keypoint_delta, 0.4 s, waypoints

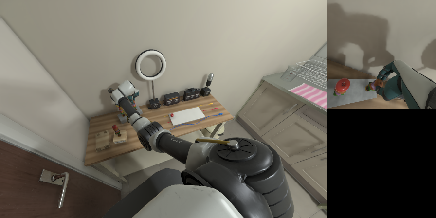R -230 560 596, -2 100 1, -11 -1 99, 16, tips 14 29 124, 24 60 125, 6 60 124, -10 43 55, -22 41 50. Base. Head -36 47. Camera 697, 0 74 68, 100 0 0

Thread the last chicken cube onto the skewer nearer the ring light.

R502524499499500513501500483t503524492i498489496m500488495r500499501l501500500 B500500500 E502501
